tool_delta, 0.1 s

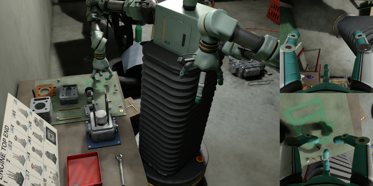R -195 949 1282, 0 100 0, 70 0 72, 41, tips 0 -29 133, 24 14 132, -24 14 133. L 235 585 766, 0 100 0, -72 0 70, 142, tips 0 82 147, 71 -41 147, -71 -41 147. Base. Camera 971, 2 63 77, 100 -3 0

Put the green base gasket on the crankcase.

R499500519500501500499t500500500i500500500m500500500 L500500500500500500500 B500500500
